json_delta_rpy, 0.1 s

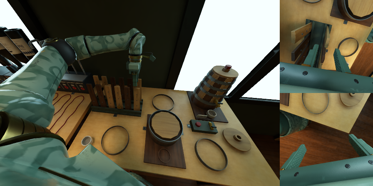R 378 -359 293, 1 -1 -100, 81 -58 2, 110. L 502 265 260, -15 -7 -99, -91 -37 17, 40. Base. Head 29 45. Camera 145 39 594, 62 34 -71, 49 -87 0

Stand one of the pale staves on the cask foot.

{"right": {"position": {"x": -0.6, "y": 0.3, "z": -0.6}, "rotation": {"roll": 0.2, "pitch": -0.1, "yaw": -0.1}}}
